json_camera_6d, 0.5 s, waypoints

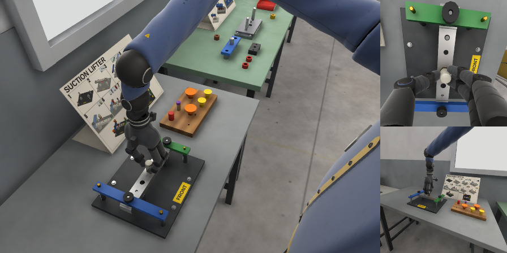R -137 120 940, 3 74 67, 92 25 -31, 12, tips 0 -17 176, 15 17 178, -15 17 178. Base. Camera 856, 0 -71 -71
{"arm": {"position": [-0.137, 0.120, 0.940], "rotation": [0.400, -0.622, 0.672, 0.916, 0.250, -0.314], "gripper": 0.012, "thumb": [0.000, -0.017, 0.176], "index": [0.015, 0.017, 0.178], "middle": [-0.015, 0.017, 0.178]}, "base": [0.000, 0.000, 0.000]}

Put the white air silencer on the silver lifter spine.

{"arm": {"position": [-0.134, 0.119, 0.943], "rotation": [0.978, -0.123, 0.167, 0.207, 0.654, -0.728], "gripper": 0.000, "thumb": [0.000, 0.000, 0.168], "index": [0.015, 0.001, 0.172], "middle": [-0.015, 0.000, 0.171]}, "base": [0.000, 0.000, 0.000]}
